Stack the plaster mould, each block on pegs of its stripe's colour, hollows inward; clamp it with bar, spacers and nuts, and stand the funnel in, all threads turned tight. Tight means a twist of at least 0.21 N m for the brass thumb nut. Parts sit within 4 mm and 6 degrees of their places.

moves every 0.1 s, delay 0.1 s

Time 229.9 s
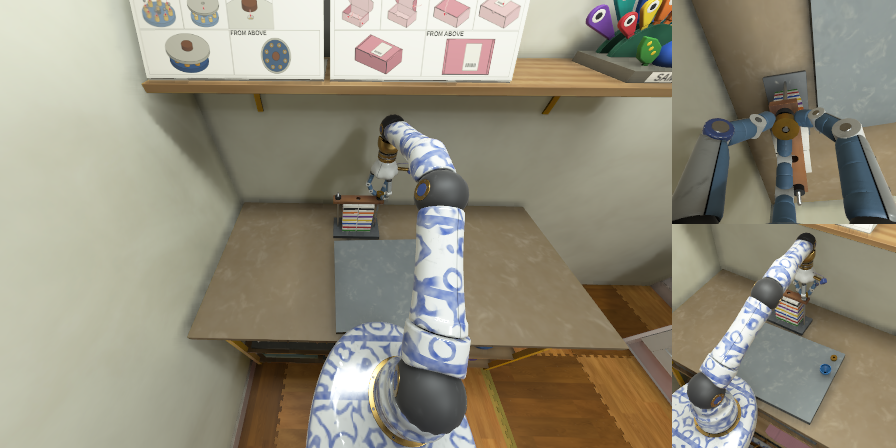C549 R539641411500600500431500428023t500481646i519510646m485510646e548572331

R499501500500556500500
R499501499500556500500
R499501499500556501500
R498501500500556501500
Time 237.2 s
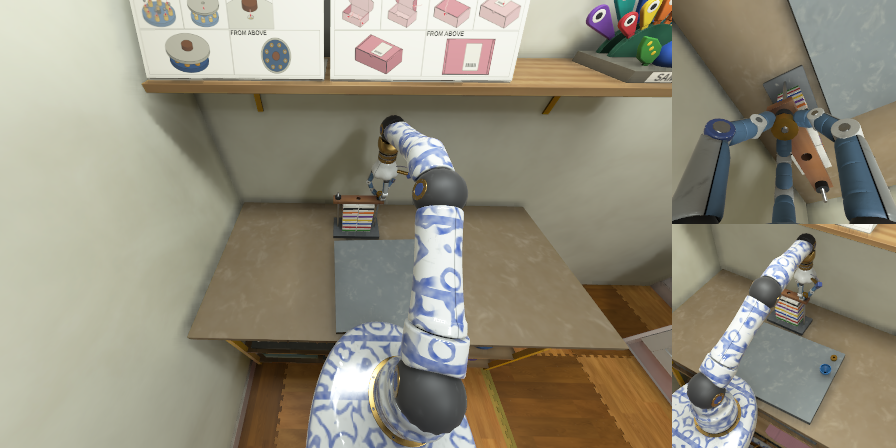C549 R539641411500600500412500453023t500481646i518510646m484509646e547571330

R500499499500556500500
R500499499500556500500
R500500500500556501500
R499499500500556501500
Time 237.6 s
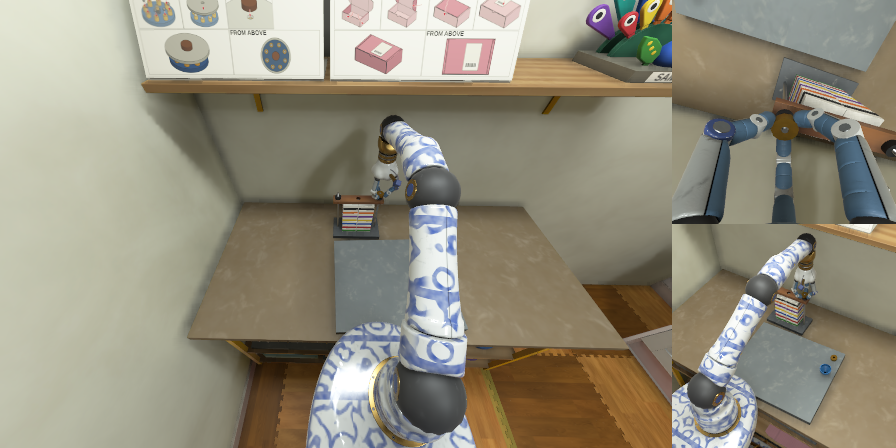C549 R539641411500600500405500533023t500481646i518510646m483509646e544570330

R499499500500556500500
R499500500500556500500
R499499500501556500500
R499499500501556500500
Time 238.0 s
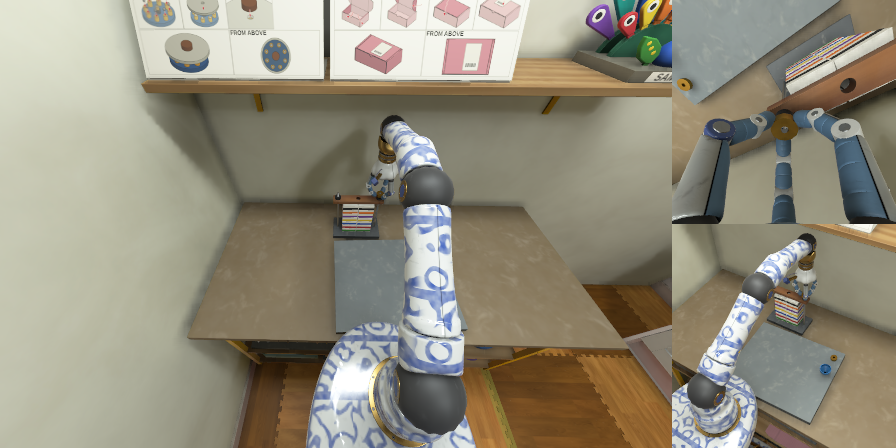C549 R539641411500600500470500595023t500481646i518510646m483509646e540570330

R499500500500556500500
R499499500500556501500
R499499501500556500500
R499499501501555500500
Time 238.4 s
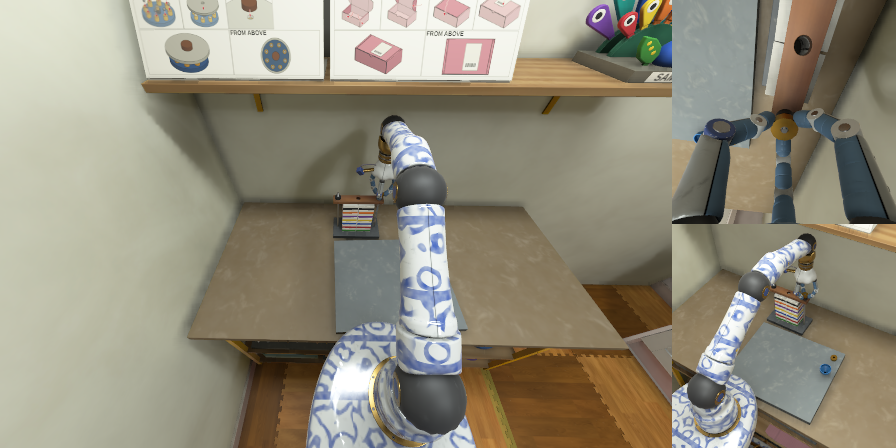C549 R539641411500600500540500592023t500481646i518510646m483509646e537570330

R499500501501556500500
R499500501501556500500i485494493
R499499501500556500500
R499499501500557500500
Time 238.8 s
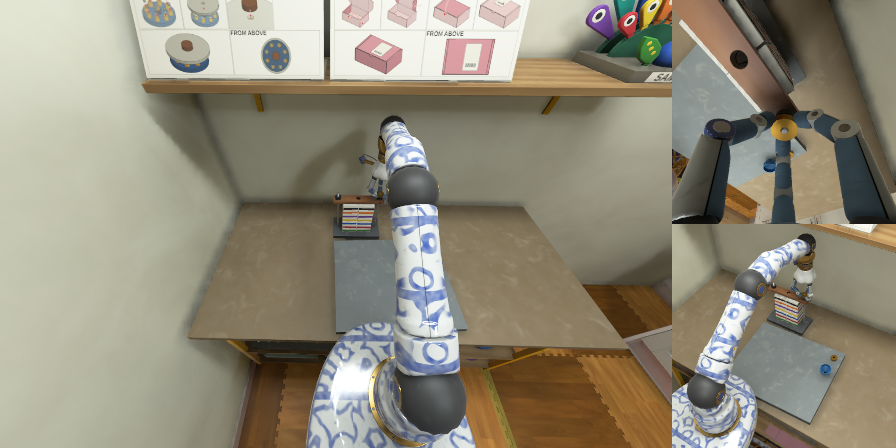C549 R539642411500600500594500534023t500481646i517510646m483509646e534570330

R500500501501556500500
R500499501501556500500
R500499501501557500500
R500500501500557500500
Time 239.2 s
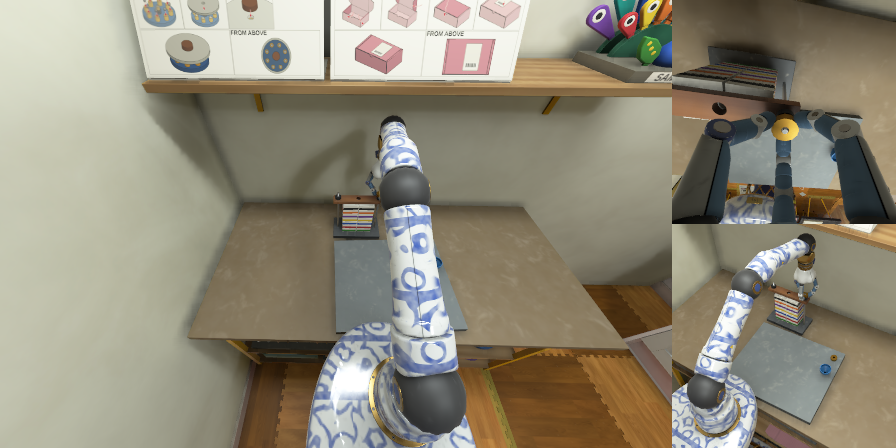C549 R539642411500600500588500453023t500481646i517511646m483509646e531571331

R500499501500555500500t500508496i487493494m513494494
R501499500500552500500t500503499i494497498m505497498
R501500500501545500500t500499500i500500499m499500500
R501500500500529500500t500499500i501501500
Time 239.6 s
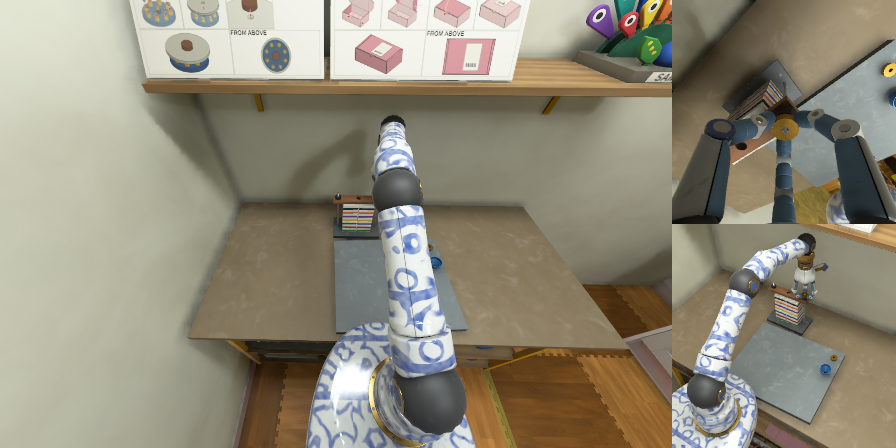C549 R539642411500600500530500405024t500481646i518511647m482510647e528572331

R500500500500512500500t500498500m498501500
R500500500t500498500i501501500m498501500
Rt500495500i504502500m496502500
Ri504502500
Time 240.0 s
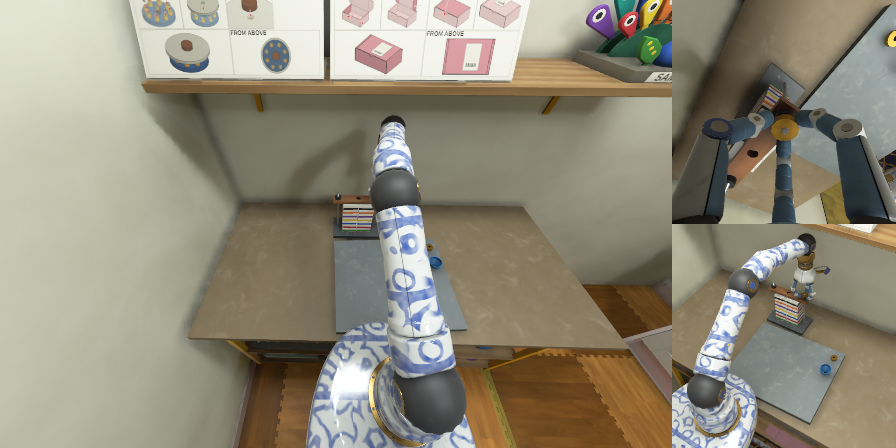C549 R539642411500600500512500401030t500477646i520512646m480511647e527572331

Ri503501500
R500500500500489500500t500498500m499501500
R500500500500472500500
R501499500500458500500
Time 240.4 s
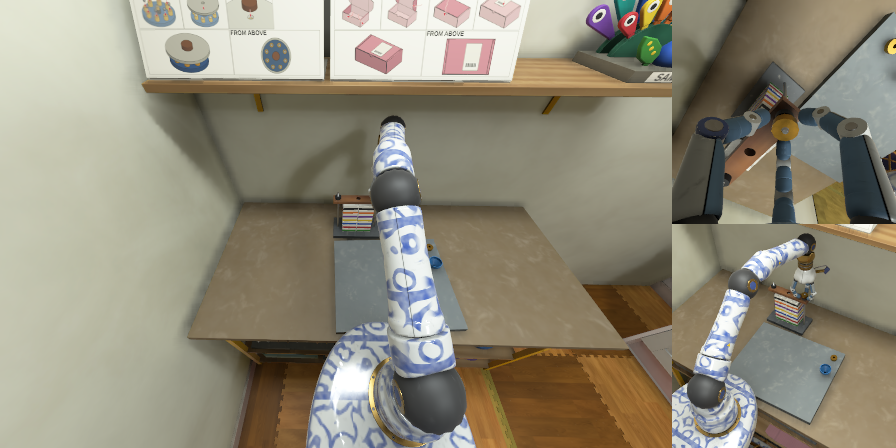C549 R539642411500600500530500405037t500474646i523513647m477513647e527572331

R501499499500449500500
R500500499500445500500
R500500500500444499500
R500499500500444499500
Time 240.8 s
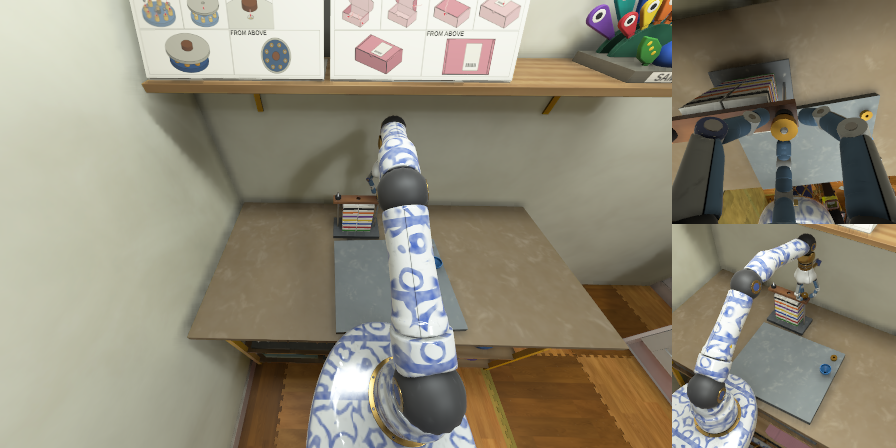C549 R539642411500600500588500453037t500474646i523513647m477513647e530571330

R500499500500444500500
R500500500499444500500
R500500500499444500500
R500500500500443500500
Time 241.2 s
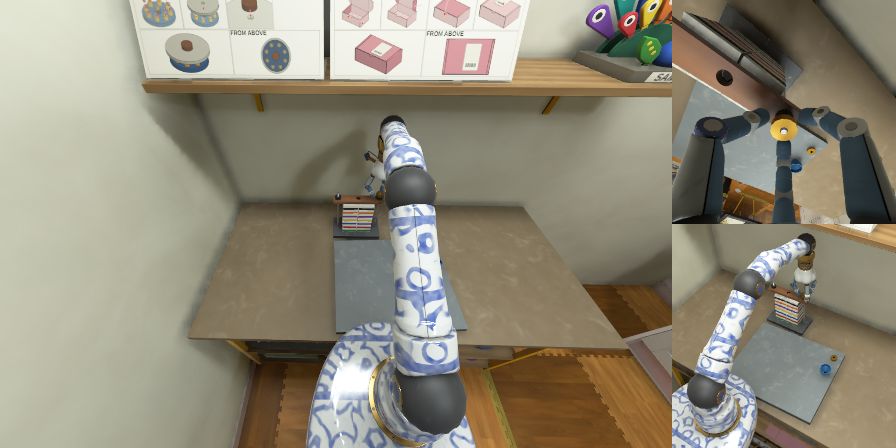C549 R539642411500600500597500524037t500474646i523513647m477513647e533570330

R500500500500444500500
R500500499500444500500
R500500500499444500500
R500499500499444500500
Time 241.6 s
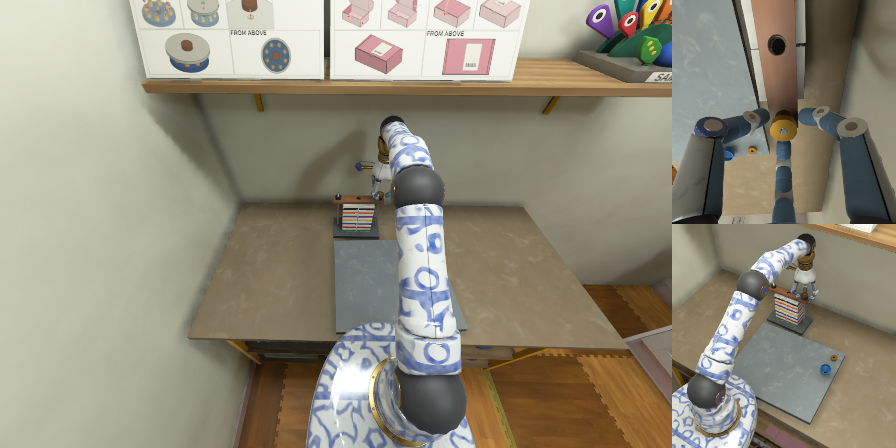C549 R539642411500600500548500588037t500473646i523513647m477513647e536570330

R501500500500444500500
R500500499500444500500
R500500499500444500500
R500500500500444500500
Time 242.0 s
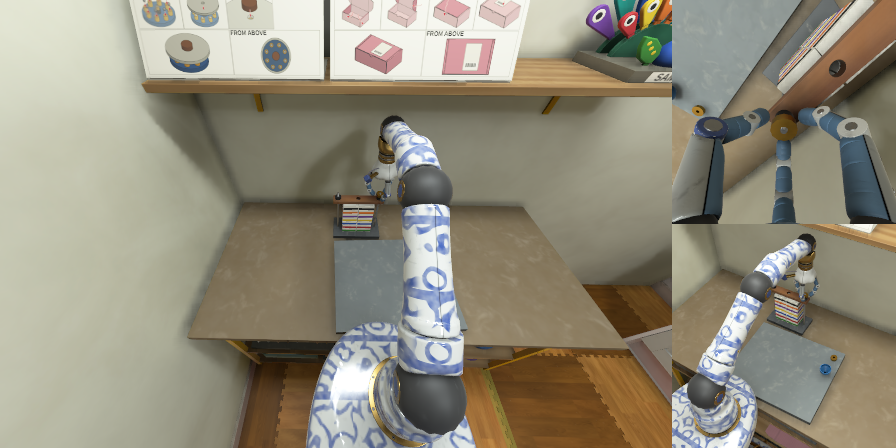C549 R539642411500600500459500591037t500473646i523513647m477513647e540570330

R501500500500444499500
R500499500500444499500
R500499500499443500500
R500500500499444500500
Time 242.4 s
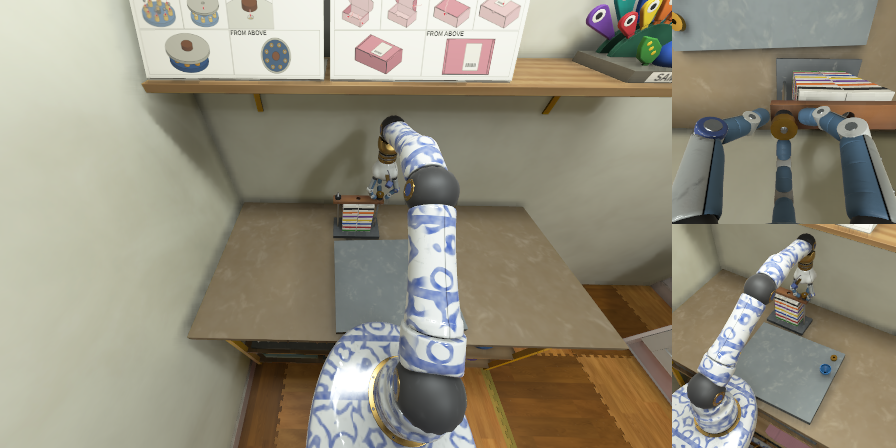C549 R539641411500600500409500541037t500473646i523513647m477513647e543570330

R501500500500444500500
R500500499500444500500
R500500500500444500500
R500500500500444500500
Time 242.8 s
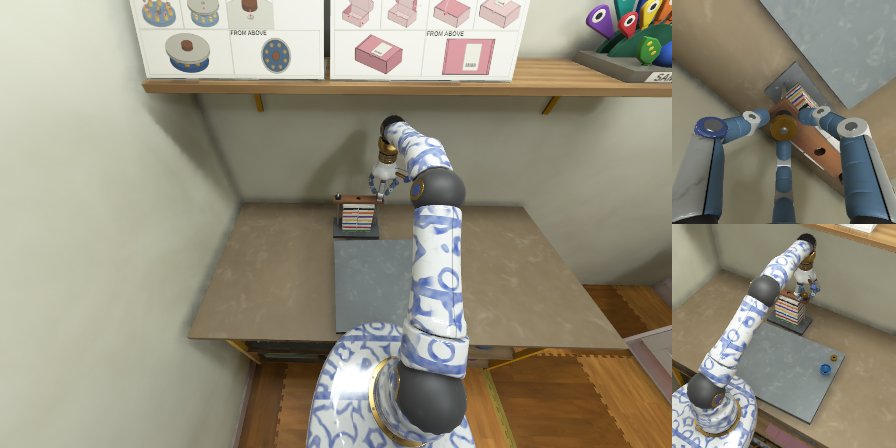C549 R539642411500600500408500461037t500473646i523513647m477513647e546571330

R500500500500444500500m501500500
R500500499500447500500t500506500i495497500m505497500
R500500500500453500500t500510500i491495500
R500499500500468500500t500505500i496497500m505497500
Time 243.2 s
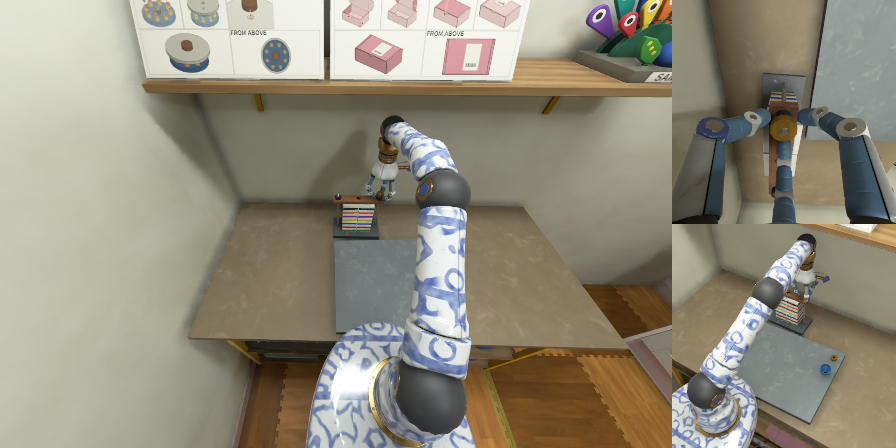C549 R539642411500600499463499407032t500477646i521512647m480512647e549572330

R500499500501485500500t500502500i495497500m505497500
Rt500503498i496497497m506497497
R500500500500500500500t500508496i490494494m511495494
R500500500t500511495i487493493m513494493
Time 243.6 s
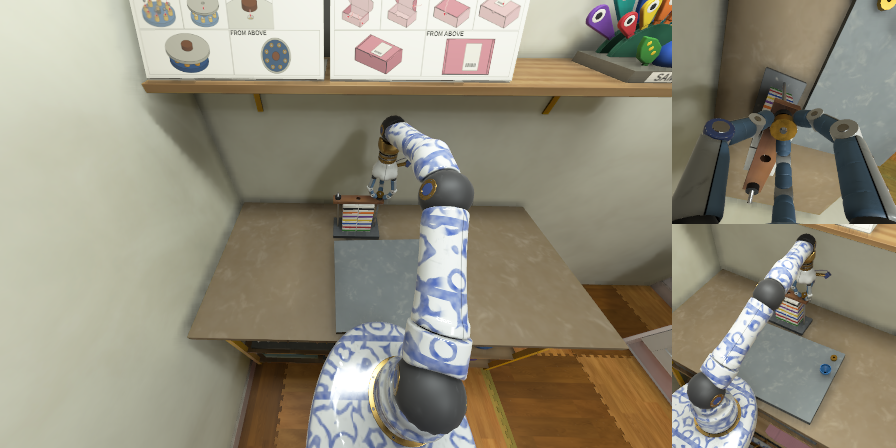C549 R539641411500600500483500401025t500479647i518510647m482510647e550572330

Rt500508497i490494495m510495495
R500499500500511500500
R500499500500527500500m510495495
R500499500500542500500m510494495
